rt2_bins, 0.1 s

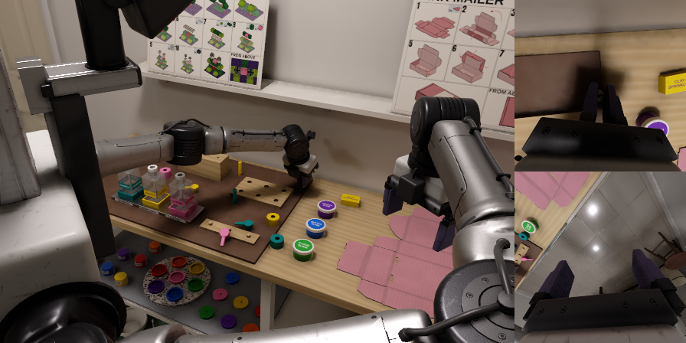R 561 -188 327, 0 0 -100, 0 -100 0, 94. L 765 374 53, 40 15 -91, 34 -94 0, 12. Base. Camera 70 -513 728, 44 74 -51, 87 -50 1

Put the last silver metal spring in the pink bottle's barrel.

0 128 128 128 128 128 128 0 114 130 135 127 129 130 231 128 128 128
